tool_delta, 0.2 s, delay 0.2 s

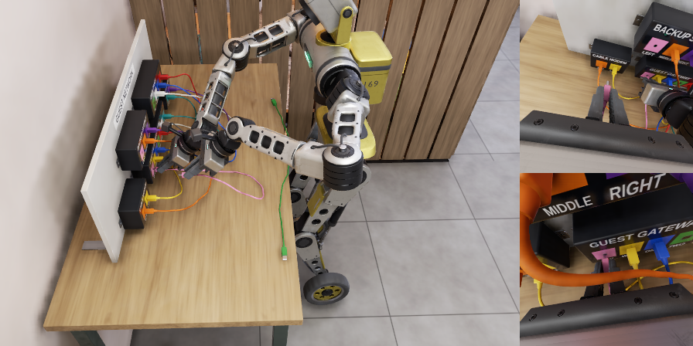R -315 983 986, -71 70 -2, -3 0 100, 11. L -194 851 835, -71 71 -2, -3 0 100, 11. Base. Camera 1039, 0 72 70, 100 0 0

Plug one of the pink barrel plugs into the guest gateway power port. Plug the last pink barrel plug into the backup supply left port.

R512503510500502500489 L500500500500500500489 B500500500
